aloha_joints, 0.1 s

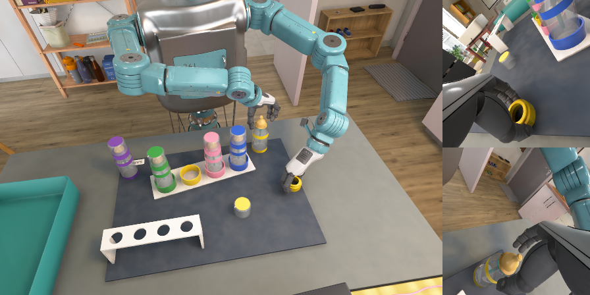R joints 102 1 -97 78 118 -53 -42, 424 139 140, 0 0 -100, -34 94 0, 63, tips 15 8 124, 21 86 125, 4 86 125. L joints 87 36 -94 65 113 -46 -49, 611 184 26, 0 0 -100, -43 90 0, 43, tips 15 -17 124, 22 -76 125, 4 -76 125. Torso joints 260. Base. Camera 1061 -136 734, -68 14 -72, 25 97 -5
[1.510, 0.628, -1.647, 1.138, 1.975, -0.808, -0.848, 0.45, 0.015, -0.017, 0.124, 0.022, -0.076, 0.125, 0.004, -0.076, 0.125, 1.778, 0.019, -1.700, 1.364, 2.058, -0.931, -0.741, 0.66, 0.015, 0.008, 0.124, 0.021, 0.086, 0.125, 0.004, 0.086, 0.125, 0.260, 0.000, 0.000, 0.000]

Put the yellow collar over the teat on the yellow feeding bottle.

[1.560, 0.659, -1.650, 1.201, 1.960, -0.830, -0.791, 0.30, 0.018, -0.056, 0.112, 0.020, -0.050, 0.118, 0.005, -0.062, 0.122, 1.831, 0.026, -1.693, 1.374, 2.107, -0.952, -0.744, 0.66, 0.015, 0.008, 0.124, 0.021, 0.086, 0.125, 0.004, 0.086, 0.125, 0.258, 0.000, 0.000, 0.000]
